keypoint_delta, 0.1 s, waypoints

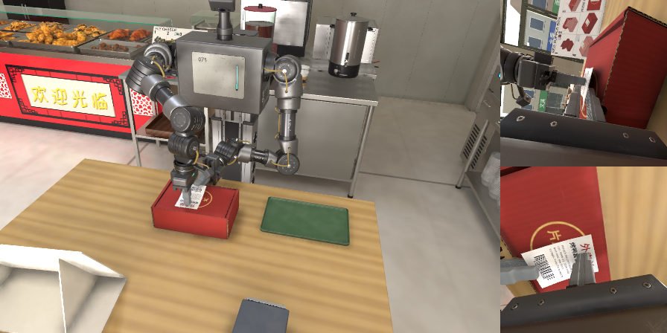R -181 734 919, -1 100 -3, -19 -3 -98, 0. L -155 728 1000, -42 13 -90, 2 99 13, 12. Base. Camera 836, 2 54 84, 100 -4 0

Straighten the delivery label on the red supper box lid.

R500505499500501502500501502 L507499537500500500500500500 B500500500
